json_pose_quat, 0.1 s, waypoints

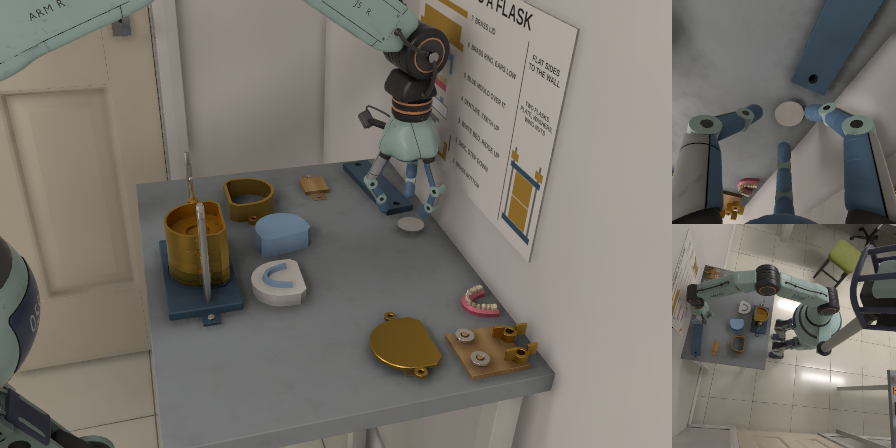R 627 112 52, 3 1 -100, 100 1 3, 55, tips 0 -36 147, 31 18 147, -31 18 147. Base. Camera 245 -788 605, 24 82 -53, 96 -27 3
{"arm": {"position": [0.627, 0.112, 0.052], "rotation": [0.008, 0.702, 0.712, 0.013], "gripper": 0.055, "thumb": [0.000, -0.036, 0.147], "index": [0.031, 0.018, 0.147], "middle": [-0.031, 0.018, 0.147]}, "base": [0.000, 0.000, 0.000]}

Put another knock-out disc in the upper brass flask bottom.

{"arm": {"position": [0.629, 0.112, 0.046], "rotation": [0.011, 0.702, 0.712, 0.016], "gripper": 0.056}}
